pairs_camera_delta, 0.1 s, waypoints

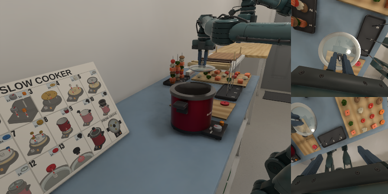R 507 -300 954, 4 92 38, 70 -30 65, 110. L 307 -185 992, 4 92 39, 83 18 -52, 17. Base. Camera 399, -4 -92 -38

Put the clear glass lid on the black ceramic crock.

R: position x=+0 y=+0 z=+0 | L: position x=-19 y=-16 z=-56 rotation rx=-0.2 ry=+0.1 rz=-0.2 grip=-17 | base forward=-1 left=+0 turn_left=+0.0
